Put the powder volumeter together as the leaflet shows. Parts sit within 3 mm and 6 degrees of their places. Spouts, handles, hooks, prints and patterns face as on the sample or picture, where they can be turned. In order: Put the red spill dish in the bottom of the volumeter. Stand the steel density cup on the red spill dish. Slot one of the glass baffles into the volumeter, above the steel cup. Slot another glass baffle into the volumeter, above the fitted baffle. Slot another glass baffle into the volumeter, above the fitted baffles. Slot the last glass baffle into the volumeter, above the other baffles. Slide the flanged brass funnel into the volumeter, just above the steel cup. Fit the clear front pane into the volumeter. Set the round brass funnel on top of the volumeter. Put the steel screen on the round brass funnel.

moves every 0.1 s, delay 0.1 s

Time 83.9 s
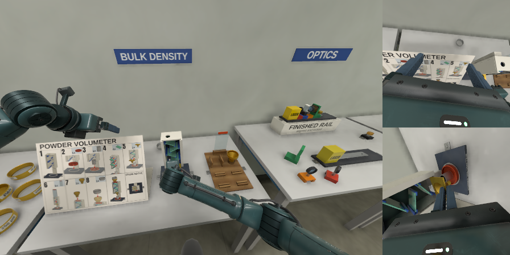C533 R481622347490572568509569428004e557598286 L419565349503570571600500496107e372557258

R498501516
R498501518
R498501515499501500500
R499501510
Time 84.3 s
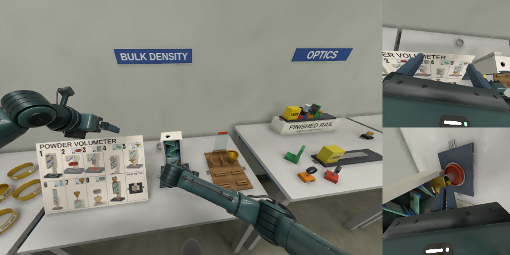C533 R480623353490573568509569428004e555596288 L419565349503570571600500496107e372557258

hold
R500500501500500500510
R500500500500500500509
hold
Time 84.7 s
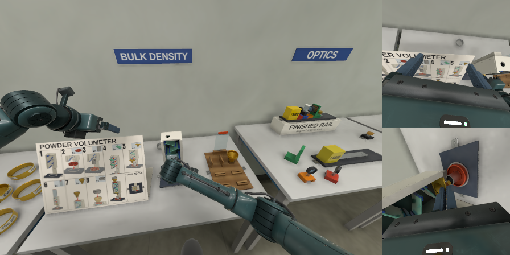C533 R480623355490573567509568427005e553595289 L419565349503570571600500496107e372557258

hold
hold
hold
R501498495
R502495491
